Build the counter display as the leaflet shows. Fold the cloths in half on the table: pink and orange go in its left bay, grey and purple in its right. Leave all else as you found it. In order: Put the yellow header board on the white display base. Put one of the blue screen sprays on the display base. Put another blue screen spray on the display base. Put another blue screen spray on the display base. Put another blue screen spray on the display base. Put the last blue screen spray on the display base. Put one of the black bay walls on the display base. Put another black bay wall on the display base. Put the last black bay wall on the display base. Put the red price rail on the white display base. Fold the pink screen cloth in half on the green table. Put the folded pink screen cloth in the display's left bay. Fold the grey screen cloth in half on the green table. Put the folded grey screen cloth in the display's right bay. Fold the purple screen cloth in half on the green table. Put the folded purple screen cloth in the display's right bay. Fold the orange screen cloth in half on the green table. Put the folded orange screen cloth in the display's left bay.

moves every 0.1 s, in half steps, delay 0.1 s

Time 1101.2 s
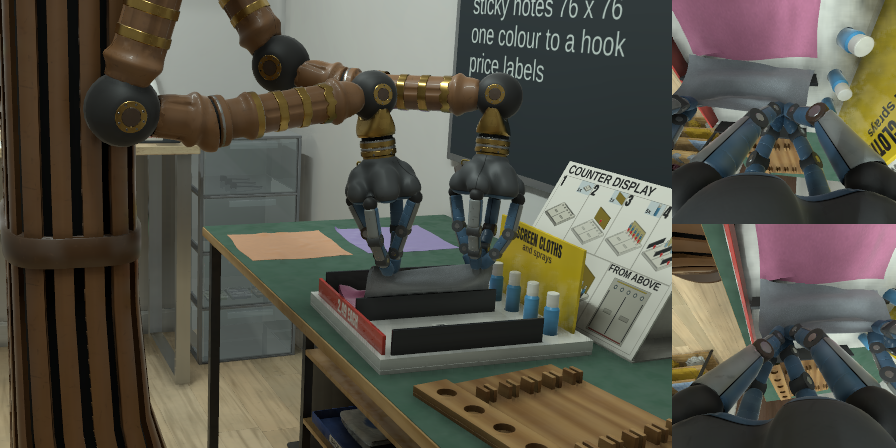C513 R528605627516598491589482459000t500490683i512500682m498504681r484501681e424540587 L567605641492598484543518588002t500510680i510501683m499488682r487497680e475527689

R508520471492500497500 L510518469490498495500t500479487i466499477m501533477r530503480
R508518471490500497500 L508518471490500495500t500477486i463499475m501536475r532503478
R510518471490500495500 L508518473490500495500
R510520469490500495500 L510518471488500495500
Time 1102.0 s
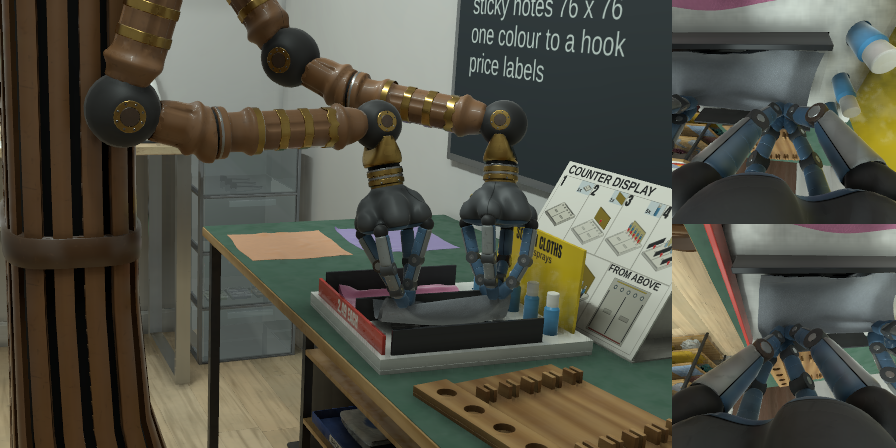C513 R534615612521595477588472462000t500490683i512500682m498504681r484501681e424540586 L573614627498595470545528585001t500510680i509501683m499489682r488497680e479524685

R510518471490500495500 L510518471490500495500
R508520479492500495500 L508518477492498495500
R503522484 L503520484
R501520492 L500520494498500498500
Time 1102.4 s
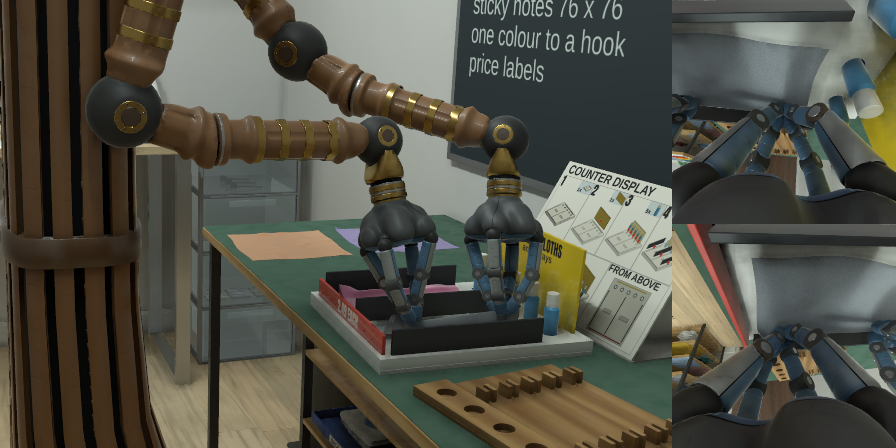C513 R536619606523593471587467464000t500490683i512500682m498504681r484501681e424540586 L575619620500593464545532583001t500510680i509501683m499489682r488497680e483521682

R498518498 L498516500
R498512502 L498512502t500480488i467499478m501532478r529503481
R498508502 L498508500t500486492i476499486m501524486r521503488
R498504500 Lt500488493i480499488m501520488r517503490
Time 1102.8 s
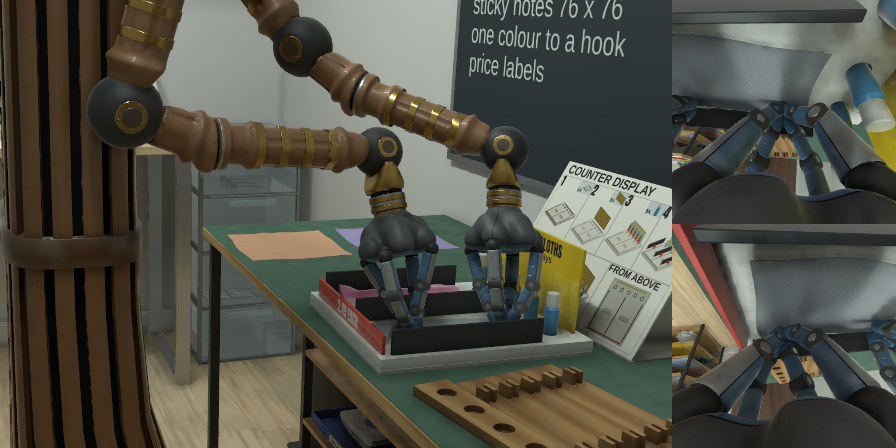C513 R536623606524593471587467464000t500490683i512500682m498504681r484501681e425540586 L576623620500593463545533583001t500510680i509501683m499489682r488497680e485518681

R498500500 Lt500488493
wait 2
L498498502
hold
R498498502
hold
R496496502
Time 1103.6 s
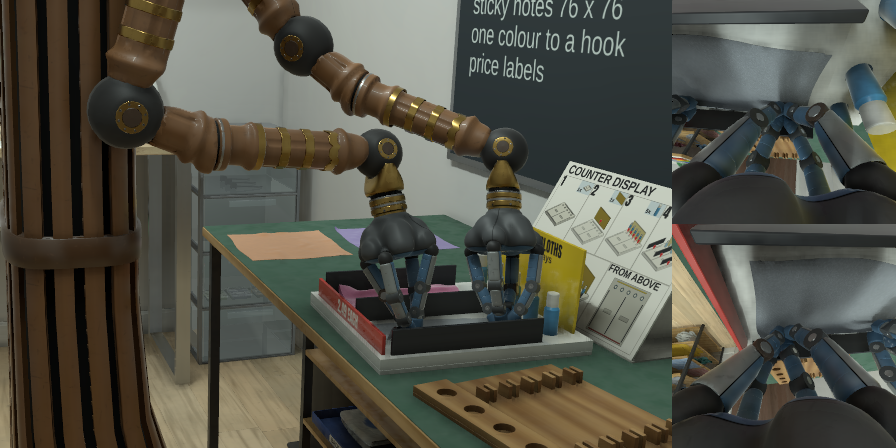C513 R536624606524593471587467464000t500490683i512500682m498504681r484501681e425540586 L576623620501593463545532583002t500510680i510501683m499489682r487497680e485518681

hold
R498498502
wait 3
Rt500516492i482500490m502486493r517499491 Lt500490494i482499490m501517489r515503491
Rt500504496i494500493m502499497r507499494 Lt500500497i496499495m501505494r504503495
Rt500490496i508500497m502515501r495499497 Lt500509498i512499499m501492497r492503498
